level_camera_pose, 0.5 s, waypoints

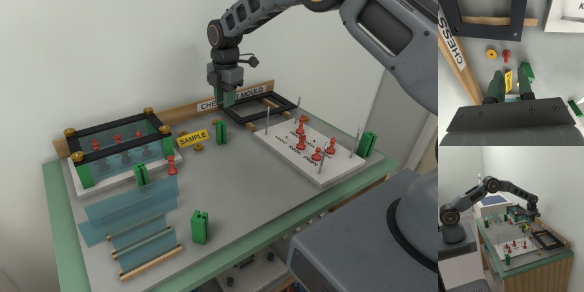R 12 371 747, 0 100 0, 69 0 -73, 26. Base. Camera 495, -1 58 81, 100 1 0
R503593437500600500569500427026 B500500500

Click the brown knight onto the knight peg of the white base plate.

R500612439499600501557501418026
